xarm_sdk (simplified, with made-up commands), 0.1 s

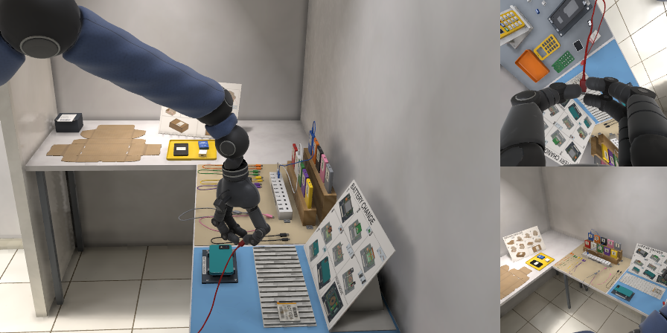R 195 -1024 317, 2 -12 -99, 58 81 -8, 4, tips 0 -15 159, 15 12 160, -15 10 160. Base. Camera -890 -1024 1012, 91 -1 -42, 0 -100 3
arm.set_servo_cartesian([194.5, -1024.1, 316.8, -175.2, 4.8, 144.6])
arm.set_gripper_position(20)
arm.move_thumb(0.0, -14.7, 159.4)
arm.move_index(15.2, 12.3, 159.7)
arm.move_middle(-15.2, 10.5, 160.0)
base.move(0.0, 0.0, 0.0)

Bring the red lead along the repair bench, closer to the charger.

arm.set_servo_cartesian([194.7, -1024.3, 344.0, -172.9, 3.2, 164.2])
arm.set_gripper_position(0)
arm.move_thumb(0.0, -7.8, 155.4)
arm.move_index(15.2, 6.3, 155.9)
arm.move_middle(-15.2, 5.2, 156.7)
base.move(-0.2, 0.0, 0.0)
